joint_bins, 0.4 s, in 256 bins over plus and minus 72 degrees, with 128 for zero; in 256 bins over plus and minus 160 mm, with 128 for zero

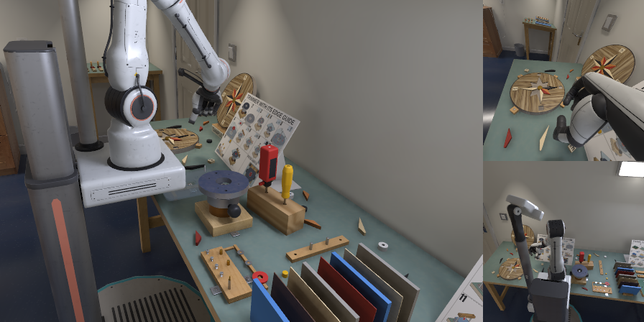R joints -18 0 142 57 48 -102, 344 282 990, -30 21 -93, 52 85 3, 16, tips 24 41 155, 25 93 157, 9 62 105, -14 57 94, -30 56 85. Torso joints 574. Base. Camera -112 -1015 1434, 43 80 -41, 89 -45 4

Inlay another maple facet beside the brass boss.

156 116 128 110 137 139 29 128 128 128 128 128 128 128 128 128 128 128 128 128 128 128 128 128 128 128
